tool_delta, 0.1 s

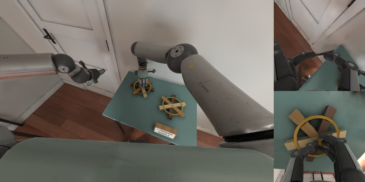R 48 586 471, 4 98 -21, 16 -21 -97, 7, tips 0 -12 144, 23 7 145, 0 13 147, -23 6 145. L -275 474 465, -5 71 70, 86 -33 39, 20, tips 0 20 129, 23 -103 129, 0 -18 131, -23 -100 131. Base. Camera 635, 0 82 57, 100 0 0

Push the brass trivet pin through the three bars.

R500499504500500500493t500505498i500500500m500489496r500500500 L500501500500500500499t500500500i500501500m500501500r500497497 B500500500
